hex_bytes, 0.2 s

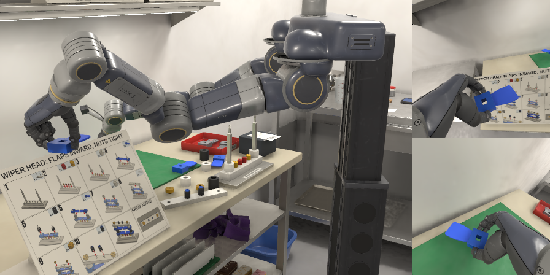R -387 557 1694, -38 93 2, 5 0 100, 39, tips 15 18 124, 23 72 125, 6 72 125, -9 40 61, -20 39 55. L -298 289 962, 8 93 36, 97 0 -23, 39, tips 15 -16 125, 24 -70 125, 6 -70 126, -10 -43 56, -22 -42 51. Base. Camera 1509, 0 28 96, 100 0 0

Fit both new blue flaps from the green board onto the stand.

8BA80961F800800800C158048267FF8067F28008008008008018007EF7FE7FC7F48068057FE800800800C07800800800800800800800800800800800800800800800800800800
